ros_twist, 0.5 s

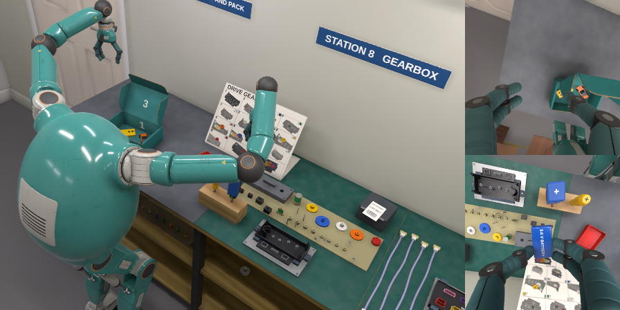R 448 -413 313, 0 0 -100, -21 98 0, 25, tips 0 -21 145, 12 21 146, -12 21 146. L 525 442 309, 1 0 -100, 25 -97 1, 65, tips 0 42 145, 12 -41 146, -12 -40 147. Base. Camera -659 -958 1273, 66 39 -64, 56 -82 9

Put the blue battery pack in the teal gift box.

right_twist: {linear: {x: 0.000, y: 0.000, z: 0.000}, angular: {x: 0.00, y: 0.00, z: 0.00}}
right_gripper: {position: 0.010}
right_thumb: {thumb_x: 0.000, thumb_y: 0.000, thumb_z: 0.000}
right_index: {index_x: 0.000, index_y: 0.000, index_z: 0.000}
right_middle: {middle_x: 0.000, middle_y: 0.000, middle_z: 0.000}
left_twist: {linear: {x: 0.000, y: 0.000, z: 0.000}, angular: {x: 0.00, y: 0.00, z: 0.00}}
left_gripper: {position: 0.065}
left_thumb: {thumb_x: 0.000, thumb_y: 0.000, thumb_z: 0.000}
left_index: {index_x: 0.000, index_y: 0.000, index_z: 0.000}
left_middle: {middle_x: 0.000, middle_y: 0.000, middle_z: 0.000}
cmd_vel: {linear: {x: 0.073, y: 0.094}, angular: {z: 0.003}}
